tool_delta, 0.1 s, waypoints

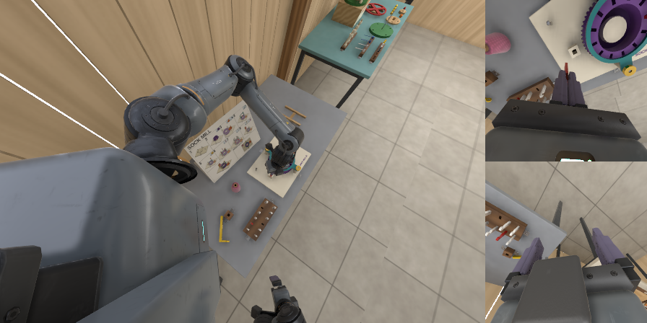R 126 734 -234, 0 100 0, 17 0 -98, 94. L 156 786 260, 0 100 0, 97 0 24, 5. Base. Head 80 68. Camera 954, 0 93 37, 100 0 0

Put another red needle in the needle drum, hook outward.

R500500500 L536519500500501449495 B500500500 E500500
